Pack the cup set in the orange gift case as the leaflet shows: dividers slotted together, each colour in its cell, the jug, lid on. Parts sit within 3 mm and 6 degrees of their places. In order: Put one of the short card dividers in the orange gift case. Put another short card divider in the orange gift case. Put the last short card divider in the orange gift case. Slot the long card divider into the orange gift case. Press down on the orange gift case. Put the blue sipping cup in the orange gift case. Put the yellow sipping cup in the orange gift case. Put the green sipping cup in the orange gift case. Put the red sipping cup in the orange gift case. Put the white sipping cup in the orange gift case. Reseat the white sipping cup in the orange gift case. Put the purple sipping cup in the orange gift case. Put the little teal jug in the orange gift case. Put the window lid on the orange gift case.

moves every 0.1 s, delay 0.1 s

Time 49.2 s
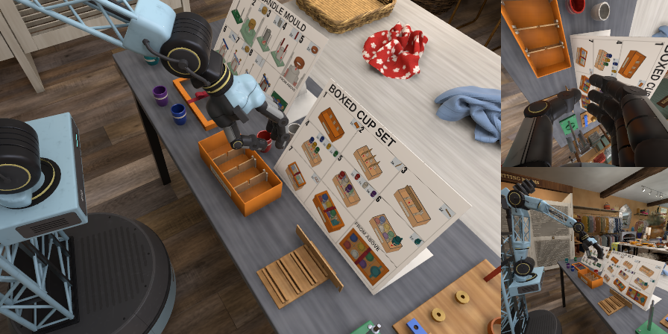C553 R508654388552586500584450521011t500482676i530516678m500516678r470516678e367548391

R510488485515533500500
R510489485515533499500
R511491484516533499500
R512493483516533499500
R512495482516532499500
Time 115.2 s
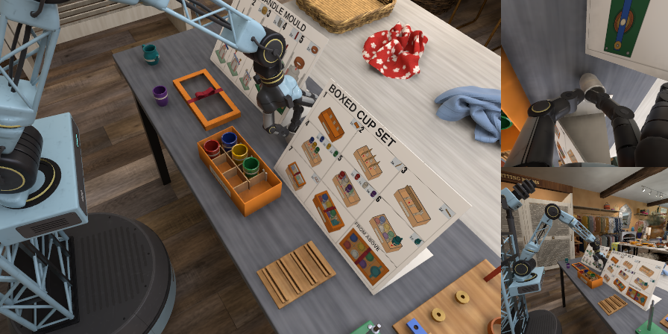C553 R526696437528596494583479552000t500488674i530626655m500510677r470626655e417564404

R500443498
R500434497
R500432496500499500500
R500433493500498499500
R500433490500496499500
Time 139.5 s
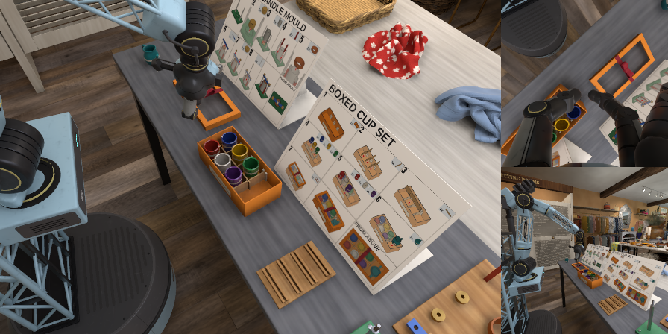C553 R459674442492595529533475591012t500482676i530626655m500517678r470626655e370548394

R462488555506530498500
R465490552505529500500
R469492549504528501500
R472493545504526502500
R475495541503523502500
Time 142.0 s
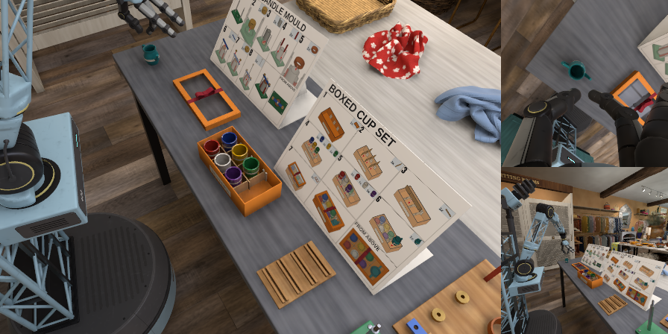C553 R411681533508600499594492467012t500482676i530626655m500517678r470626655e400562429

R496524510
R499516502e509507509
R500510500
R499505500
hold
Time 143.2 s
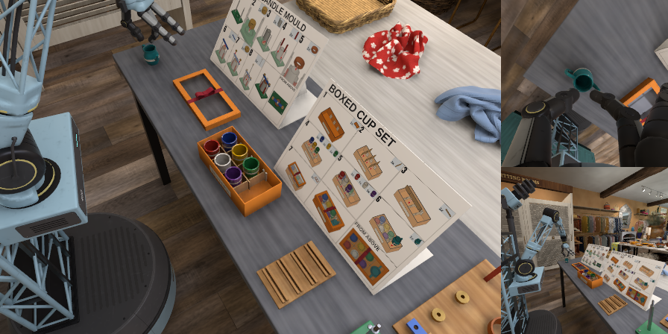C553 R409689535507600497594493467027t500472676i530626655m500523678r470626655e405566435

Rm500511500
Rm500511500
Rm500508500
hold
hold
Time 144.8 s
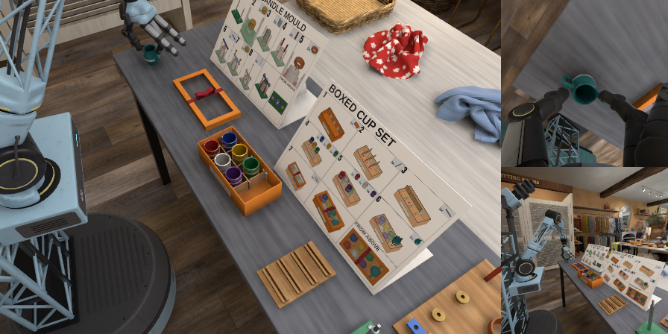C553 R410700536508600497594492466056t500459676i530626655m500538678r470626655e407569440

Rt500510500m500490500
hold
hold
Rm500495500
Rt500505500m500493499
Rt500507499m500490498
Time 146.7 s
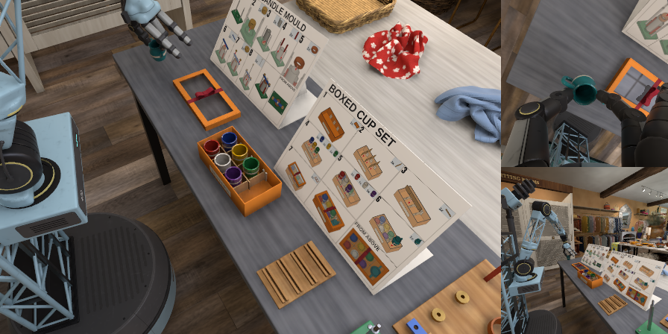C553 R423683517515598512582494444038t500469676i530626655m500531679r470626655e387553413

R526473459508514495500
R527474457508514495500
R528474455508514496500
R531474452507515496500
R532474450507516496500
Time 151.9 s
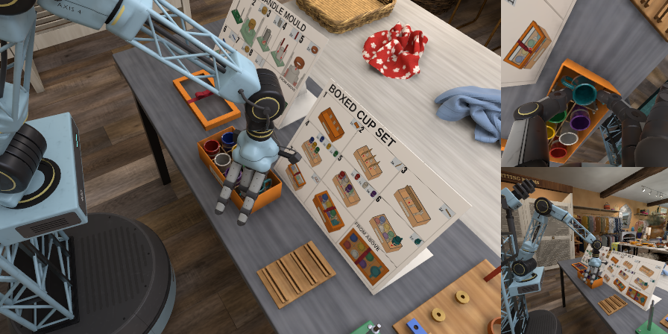C553 R502700390496600492451491413054t500460676i530626655m500537679r470626655e412561389

Rt500492500m500505500
Rt500502500m500499500
Rt500509501m500495500
R500500500t500510501
Rm500498500
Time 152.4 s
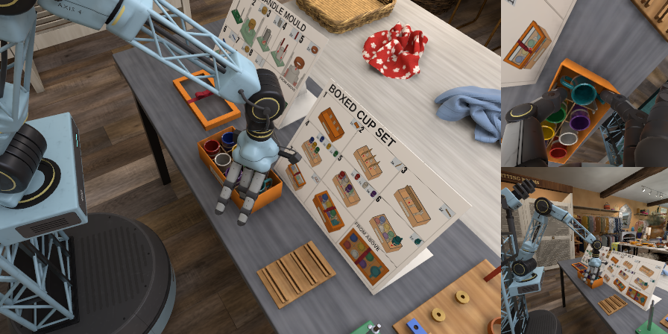C553 R502700390496600493451492413055t500459676i530626655m500538679r470626655e412561389

hold
Rm500501499
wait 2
R500491500
R500482500
R500475500
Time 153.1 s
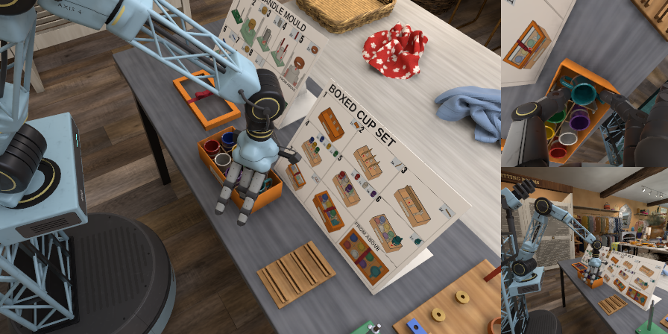C553 R502698390496600492451492413052t500463676i530626655m500538678r470626655e411560389

R500477500
R500486500
R500494500
hold
hold
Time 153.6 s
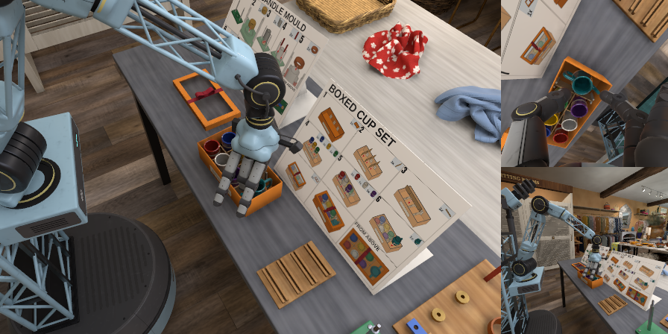C553 R502690390496600492451492413052t500463676i530626655m500538678r470626655e407558389

hold
R499491503500494499500t500478499i500442523m500518500r500442523
R497482507500488496500t500474499i500434522m500522500r500434522
R494468515500481490500t500474500i500450513m500521500r500450513
R491461521500477485500t500481500i500486501m500515500r500487501
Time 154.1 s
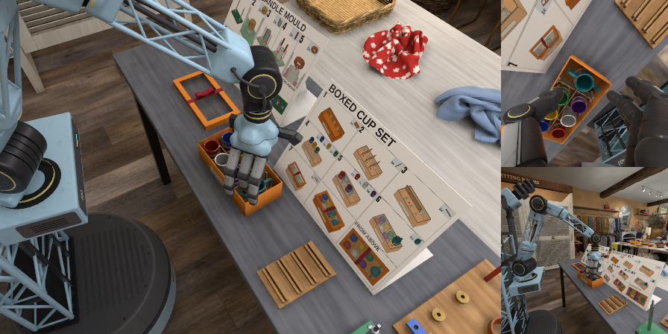C553 R501684392503600493464494407093t500442676i530567678m500558678r470567678e400555390

R488455529499474482500t500485500i500504500m500512500r500504500
R486454533498473481500t500487499i500509500m500512500r500509500
R485455540497471482500t500487499i500511500m500512500r500510500
R483456543496469483500t500489500i500511500m500511500r500511500
R481462549495467486500t500491501i500510500m500510500r500510500
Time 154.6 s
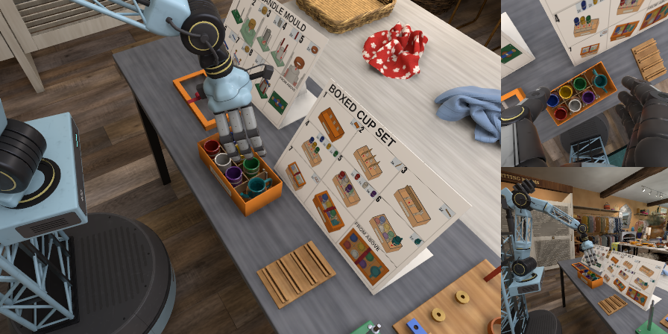C553 R495661410536593498511494401133t500421676i530577678m500578679r470577678e367548393

R479468553494466490500t500491500i500506500
R478477556493466494500t500495500
R477484558492466497500t500498499
R476494559492465498500
R475501559492465498500
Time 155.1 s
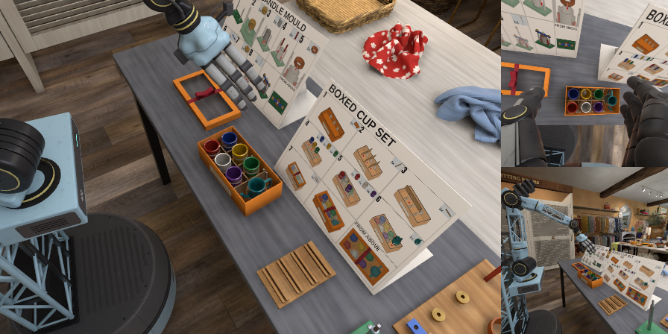C553 R484650438544589511563478426146t500415676i530584678m500584679r470584678e352547394

R475511557492465497500
R475518556492465497500
R476528554491466500500
R477534550489467502500
R479542545487467506500
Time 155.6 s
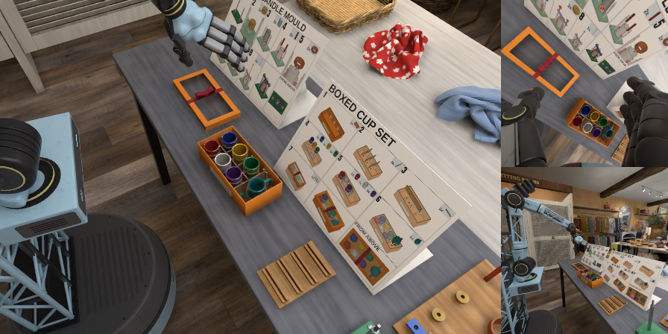C553 R472660466537591520592467478146t500415676i530584678m500584679r470584678e359547395

R481546540486468509500
R485549534486471511500
R488548528486474512500e565513522
R490545522487477512500
R493542517488479512500
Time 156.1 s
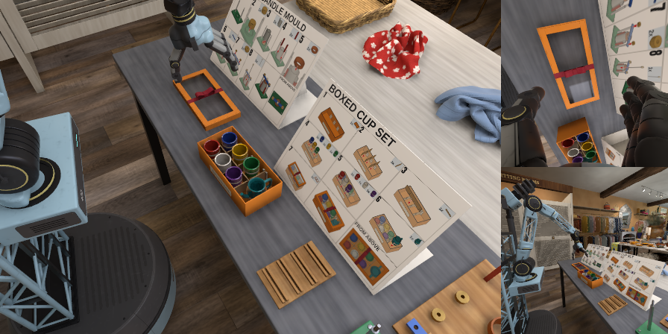C553 R464684482512599508594486532146t500414676i530584678m500584679r470584678e388552406

R493538513491482510500
R495531509494487506500
R498522504498493503500
R499513502500497501500
R500508500
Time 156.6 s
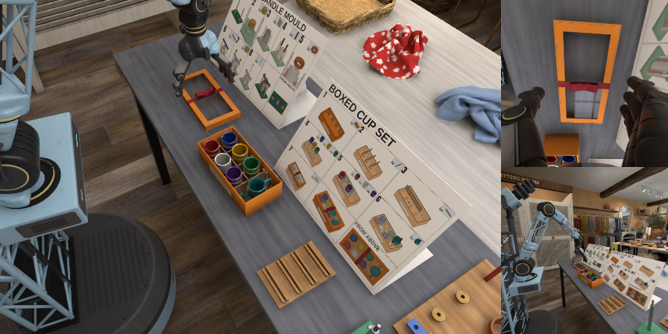C553 R462698486501600500586499551146t500414676i530584678m500584679r470584678e404559413

R500504500
R500502500
R500501500
hold
hold
R500508498
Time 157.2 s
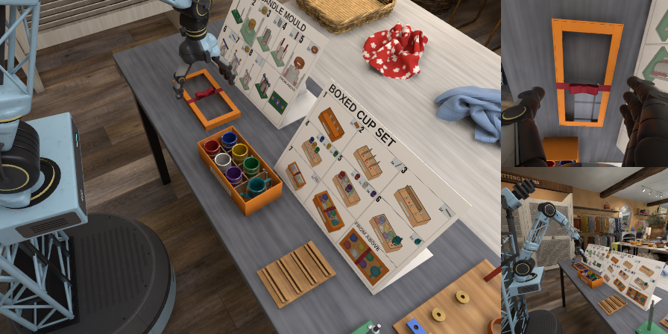C553 R462699486501600501586499551146t500414676i530584678m500584679r470584678e404559413

R499516497500501500500
R499523497
R500522499
R500518500
R500512500
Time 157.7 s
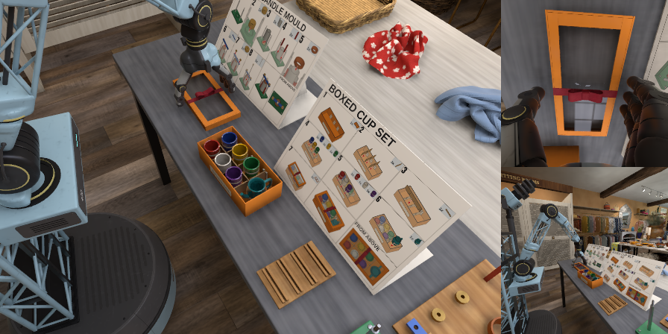C553 R462709485501600501587499550146t500414676i530584678m500584679r470584678e409562416

R500505500
hold
R500500500
hold
hold
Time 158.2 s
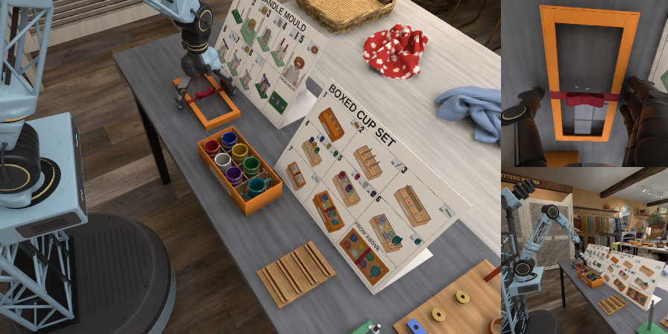C553 R462710485501600501587499550146t500415676i530583678m500584679r470584678e410562416

Rt500504500i500497500m500498500r500497500
Rt500506500i500495500m500496500r500496500
Ri500495500r500496500
Ri500496500m500497500r500496500
Rt500502500i500496500m500497500r500496500
Rt500502500i500496500m500497500r500496500
Rt500503500i500496500m500497500r500496500
Rt500503500i500496500m500497500r500496500
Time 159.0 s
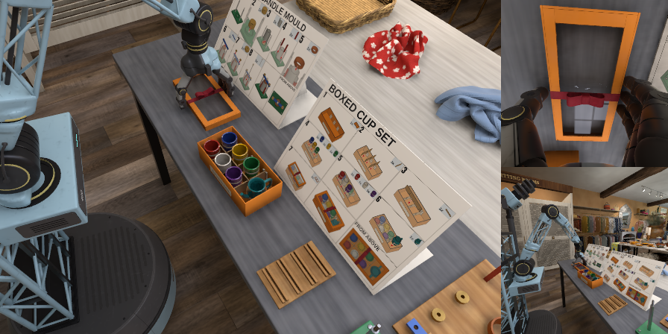C553 R462710485501600501587499550132t500422676i530574678m500577679r470575679e410562416

Rt500503500i500496500m500497500r500496500
Rt500503500i500495500m500497500r500496500
Rt500503500i500495500m500497500r500496500
Rt500498500i500501500m500497499r500496500
Ri500501500m500497499r500501500
Rm500496500
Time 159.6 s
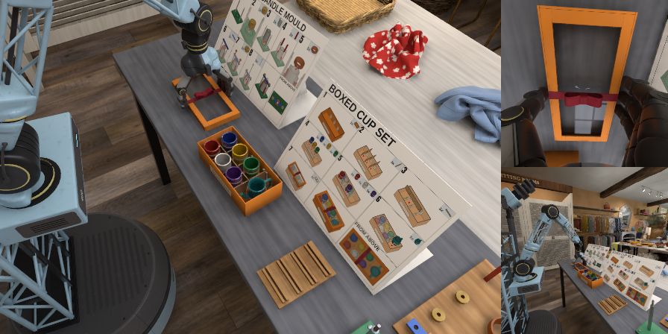C553 R462710485501600501587499550124t500423676i530571678m500570678r470570678e410562416

Rm500495500
Rm500495500
Rt500505500i500499500m500499500r500499500
Rt500509501i500497500m500499500r500498500
Rt500512502i500495501m500497501r500496501
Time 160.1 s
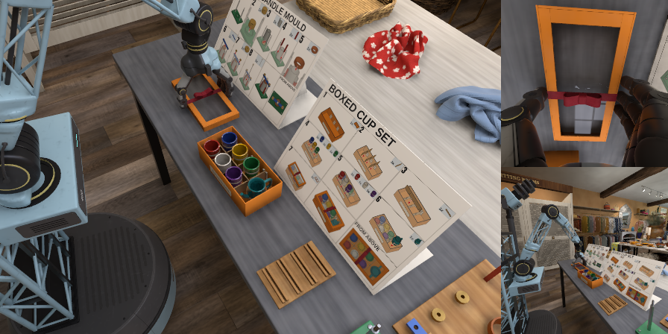C553 R462710485501600501587499550122t500424676i530570678m500569678r470570678e410562416

Rm500494501
Rt500509501i500495501m500492501r500495500
hold
Rr500496500
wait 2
R501488497502500498500
R502475493504500495500
R502464485507500491500
R503463479510500488500
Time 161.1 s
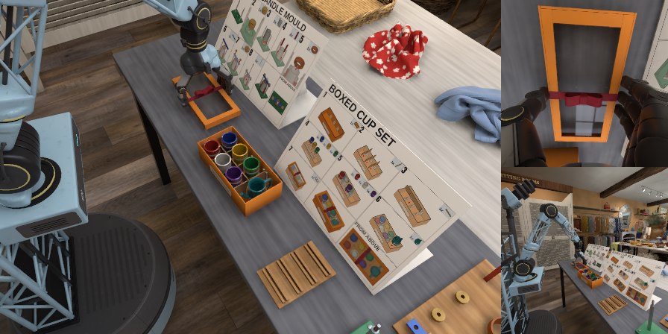C553 R462704483505600504586493550120t500426676i530569678m500569678r470569678e401557411

R505462474511500486500
R508460467509499486500
R510460461507499487500
R512462452503499490500
R514465446499500493500
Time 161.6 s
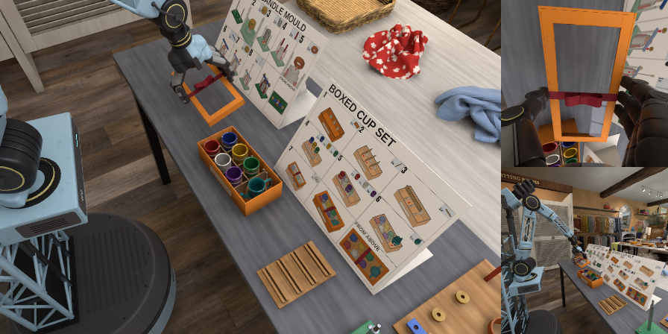C553 R466684468528594520581466548120t500426676i530569678m500569678r470569678e371548398

R517471441496499496500
R518476438495499498500
R517484435494500499500
R517491434493500500500
R517502434492500506500
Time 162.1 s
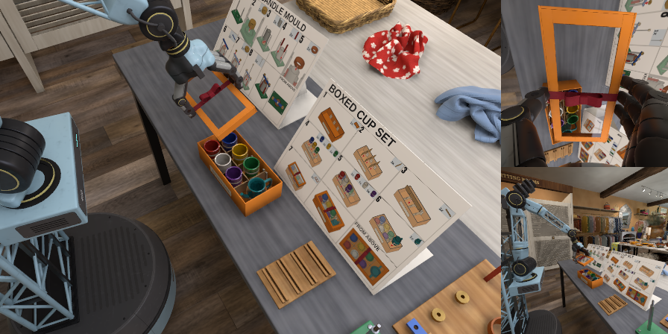C553 R474672438533593514578464551120t500426676i530569678m500569678r470569678e357547395

R517511436491500512500
R515522445491500519500
R512528456492500522500
R509530470494501519500
R506529481496501513500
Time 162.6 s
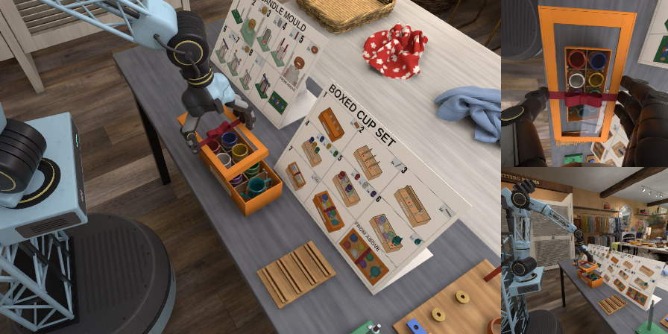C553 R480680410509600503583491555120t500426676i530569678m500569678r470569678e380550392

R502522492
R501515497499500502500
R499509500
R499507500
R500505500
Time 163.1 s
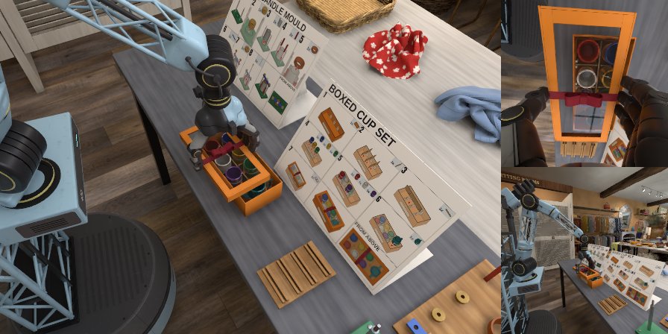C553 R481689407500600501584499555120t500426676i530569678m500569678r470569678e388551391

R500503500
hold
hold
hold
R508499501500500497500
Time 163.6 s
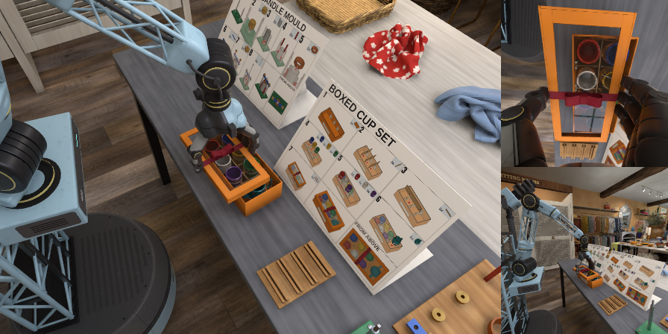C553 R481690407501600501584499555120t500426676i530569678m500569678r470569678e389552391

R516499502501499494500
R520499503501499493500
R517499502501499494500
R510503501501500496500
R504507500
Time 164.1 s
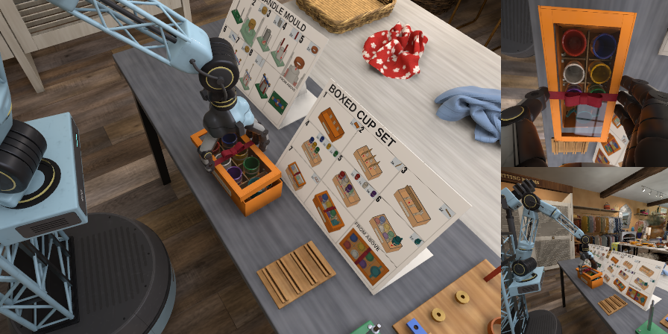C553 R489690408509600502583491555120t500426676i530569678m500569678r470569678e390552391

R500507499e504501496
R501504499
R501502497
R503501497
hold
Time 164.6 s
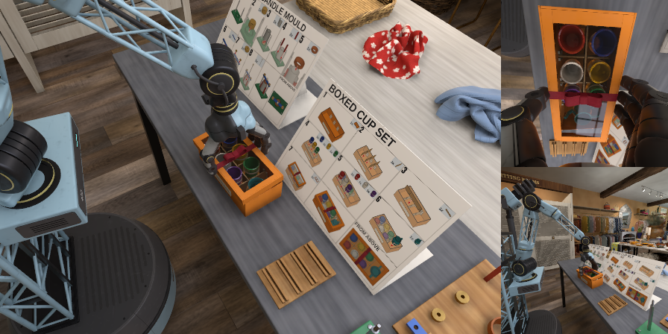C553 R489693407510599502583490555120t500426676i530569678m500569678r470569678e392553390

R502500498
R501501499501500500500
R501501499
R501501499501500501500
R501501499501500501500
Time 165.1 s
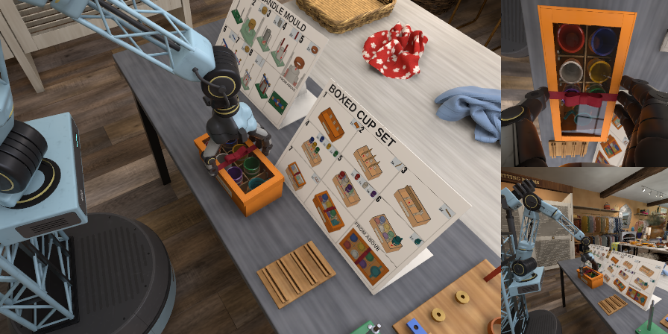C553 R490693407509599504583490555120t500426676i530569678m500569678r470569678e393553389

R502502500502500501500
R502501500502500501500
R503501501
R503501502
hold
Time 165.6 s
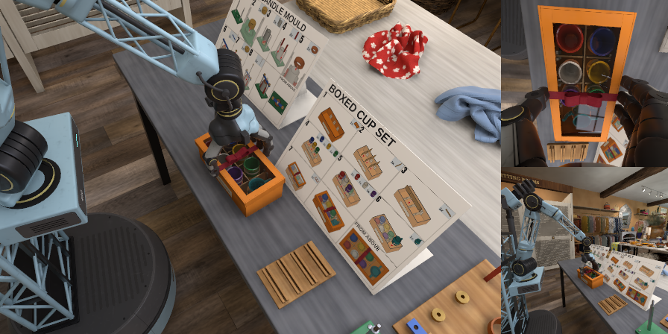C553 R491694407508600506583490555120t500426676i530569678m500569678r470569678e395553389

R501500501
R501501501
R501503501
R501505501
R500505501
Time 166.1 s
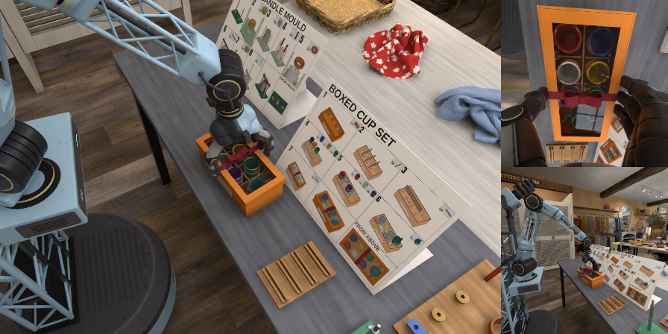C553 R491695407508600506583491555120t500425676i530568679m500568678r470568678e396554389

R500505501500500501500
R501505500499500502500i500498500m500495501
R502505500498500504500
R501504501497500504500
R501504501497500503500
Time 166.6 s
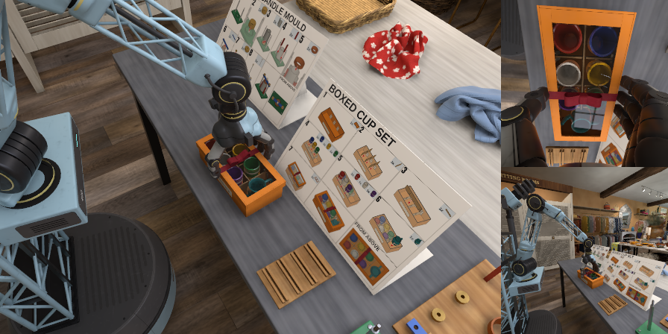C553 R491697408503600503583496555120t500425676i530569678m500568678r470569678e400555389

R500504501498500502500
hold
R500502500500500501500
hold
hold
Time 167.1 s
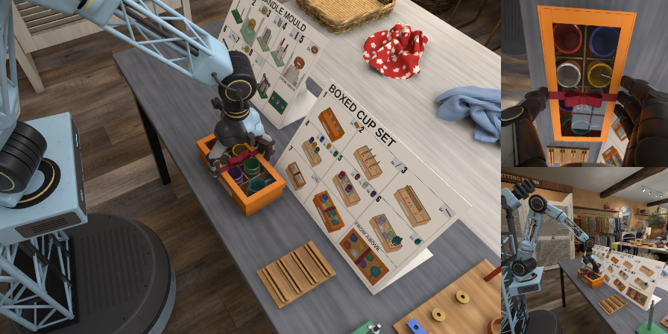C553 R491698408501600502583499555120t500425676i530569678m500568678r470569678e402556390

Rt500507501m500495500r500498500
Rt500502500i500499500m500498500r500499500
Rt500499500i500501500m500501500r500501500
hold
Rt500499500i500501500m500501500r500501500
Ri500501500m500501500r500501500
Rt500497500i500503500m500503500r500503500
Rt500494500i500507500m500507500r500507500
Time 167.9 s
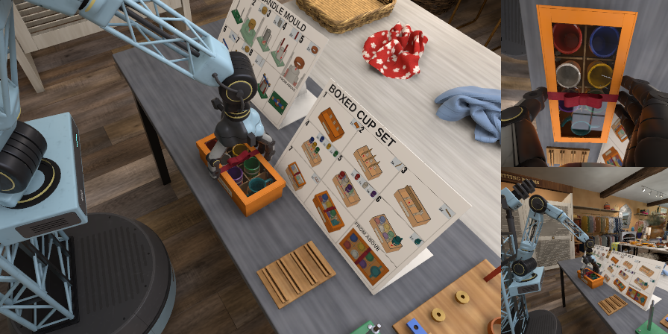C553 R491698408500600501583499555125t500423675i530571678m500571678r470571678e403556390

Rt500492500i500510500m500510500r500510500
Rt500493501i500510500m500510500r500510500
hold
hold
hold
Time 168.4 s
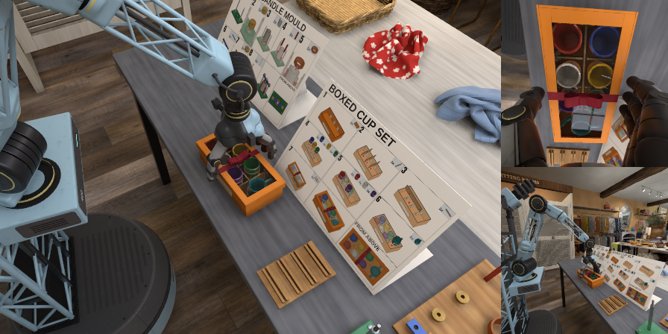C553 R491698408500600501583499555146t500414676i530583678m500583678r470583678e403556390

hold
Rt500501500
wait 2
R500487500
R500472500
R496453499
R488444498
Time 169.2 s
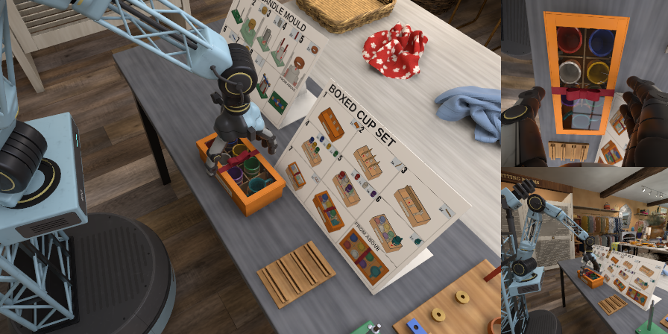C553 R491689408501600501583499555145t500415676i530583678m500583678r470583678e396554390

R473444497
R459453495
R454467494
R457478494
R466488496
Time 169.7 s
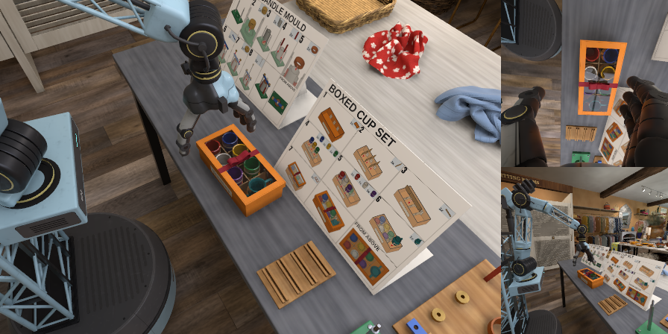C553 R473668406502600502583498555145t500415676i530583678m500583678r470583678e369548392

R475493497
R487497498
hold
hold
hold
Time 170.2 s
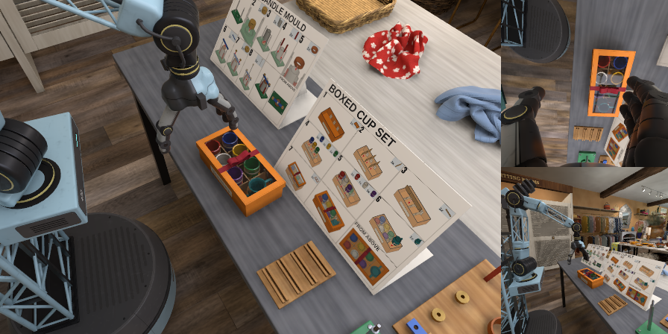C553 R467666405501600502583498555145t500415676i530583678m500583678r470583678e362547393

hold
hold
hold
hold
hold
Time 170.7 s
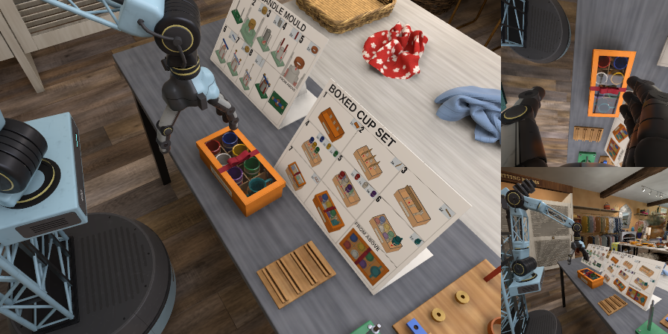C553 R467666405500600502583499555145t500415676i530583678m500583678r470583678e362547393

hold
hold
hold
hold
hold
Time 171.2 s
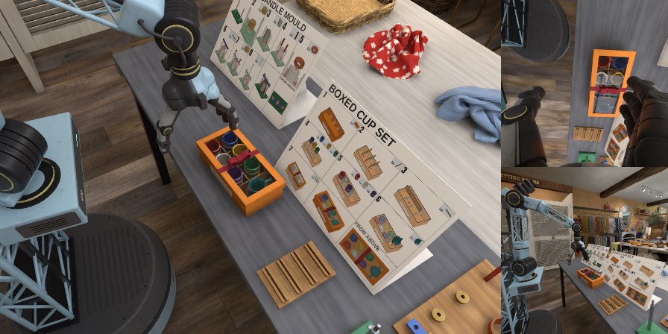C553 R467666405500600502583499555145t500415676i530583678m500583678r470583678e362547393

done
